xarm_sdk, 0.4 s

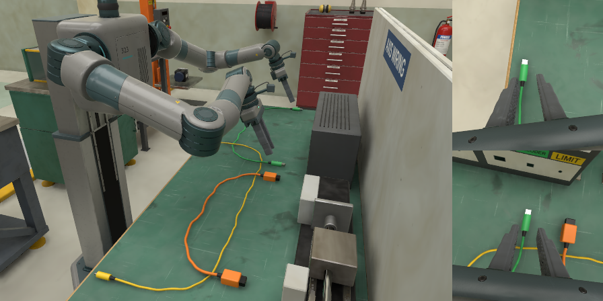R 592 37 67, 43 2 -90, 5 -100 0, 32. L 594 607 68, 43 11 -90, 25 -97 0, 32. Base. Camera 754 -997 590, -26 85 -46, 96 29 0
right.set_servo_cartesian([592.0, 37.2, 67.1, -179.9, -25.6, 3.0])
right.set_gripper_position(214)
left.set_servo_cartesian([594.1, 606.8, 68.2, 180.0, -26.1, 14.3])
left.set_gripper_position(212)
base.move(0.0, 0.0, 0.0)

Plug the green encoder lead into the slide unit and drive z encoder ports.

right.set_servo_cartesian([605.9, 41.5, 39.4, -180.1, -25.4, 0.2])
left.set_servo_cartesian([601.4, 618.7, 51.6, 179.9, -26.2, 3.2])
base.move(0.1, -0.1, 0.0)
